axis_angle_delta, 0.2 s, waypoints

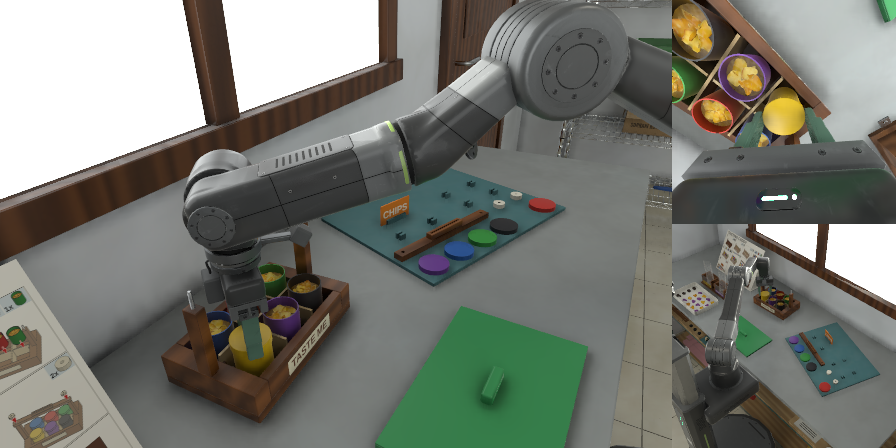R 686 424 90, 0 0 -100, -81 59 0, 59. Base. Camera 299 759 526, 50 -73 -48, -84 -54 -5

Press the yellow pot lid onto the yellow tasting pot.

position: 0.0 -0.1 -0.1; rotation: -0.98 0.13 -0.17 0.1; gripper: 6.9
base: 0.0 0.0 0.0
